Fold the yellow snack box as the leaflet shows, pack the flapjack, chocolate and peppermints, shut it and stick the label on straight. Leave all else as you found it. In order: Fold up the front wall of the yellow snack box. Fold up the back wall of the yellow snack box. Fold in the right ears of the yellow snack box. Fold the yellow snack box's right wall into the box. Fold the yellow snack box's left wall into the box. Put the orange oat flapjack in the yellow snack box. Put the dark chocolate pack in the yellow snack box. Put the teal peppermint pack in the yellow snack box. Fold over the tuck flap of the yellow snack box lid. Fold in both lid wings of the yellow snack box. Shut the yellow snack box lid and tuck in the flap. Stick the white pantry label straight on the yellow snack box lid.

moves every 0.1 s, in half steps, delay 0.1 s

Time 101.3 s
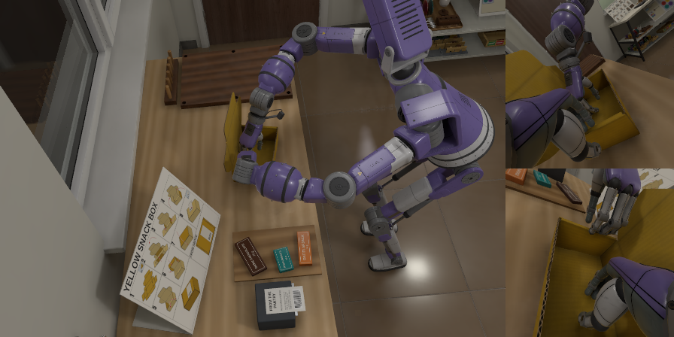C553 R480852534508599511440513421030t515525624i521569626m504570625r487570622e531781607 L478837499495599513502513401027t515475625i521431626m504435622r487431622e546791445

Ri500501499 Lm500495506
Lm499495506
Ri501500499 Lm499494507
Lm499493507
R498498499t500501500i500499500m500498500r500498499 L501528493t500503500i500498500m499488508r500497500
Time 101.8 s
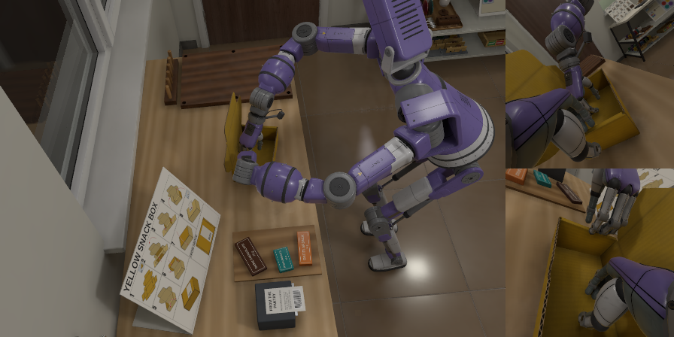C553 R480852535508599511440514421030t515525624i521570625m504570625r487570622e531781608 L478837499494599513502514401027t515475625i521431626m504435622r487431622e546791445

R501474498t500503500i500500501m500499500 L499502494t500509500i500492500m499480507r500492500
R504444498t501513497i499495499m500496499 L501476493495496496500t500512500i500488500m499476506r500488500
R510412497t502522493i499489497m500493497 L504460488495482496500m500476503
R516394505499502502500t500499500i500499500m500499500e507442523 L513454477494466495500m500497498
R523404539494514508500t499489503m500503501 L518470468492454494500m501506497
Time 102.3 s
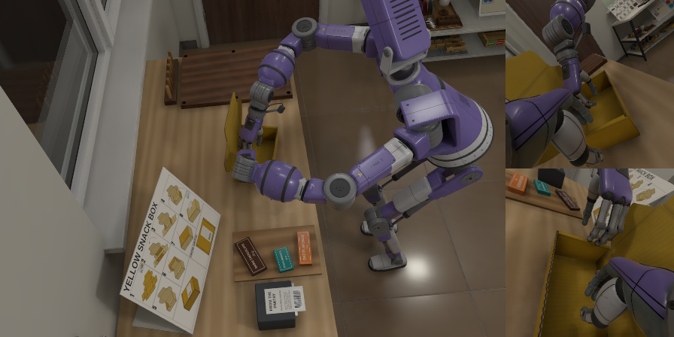C553 R482838534508599511440513421008t516540620i520562623m504564623r487568621e532773612 L478831496496599510512510401056t514486625i521420626m504410629r487419622e549788439

R527428575487526513500 L516486467494450495500m500509497
R529450602482534516500i500502501 L515494468494448495500
R528462612482538519500 L518494468494448495500m500502499e539476454
R522470620481538521500 L521496463495448493500
R513474622483532522500e610506593 L530500460497448495500
